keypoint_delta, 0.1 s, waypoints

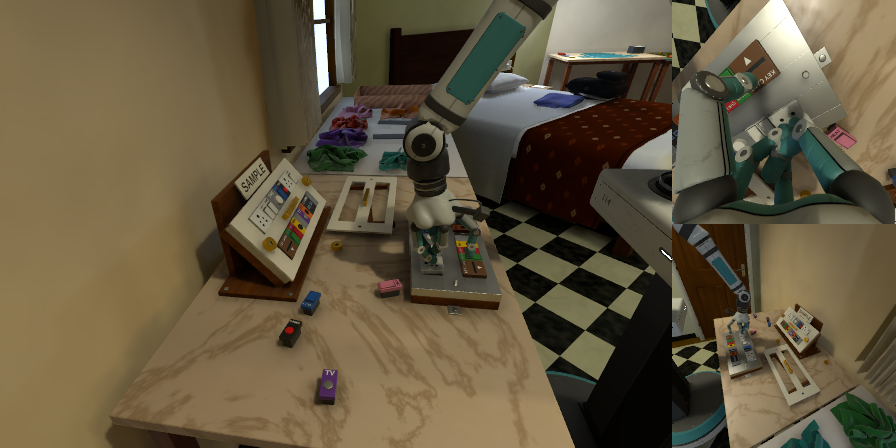R 196 435 596, 20 98 -3, -97 20 16, 43, tips 0 -60 147, -20 7 90, 8 12 147, -8 11 147, 14 4 117. Base. Camera 1294, -2 51 86, 100 5 0

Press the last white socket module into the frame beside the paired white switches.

R503507499502500500494501502t500499500i500499502m500500500r500500500l503502496 B499500500
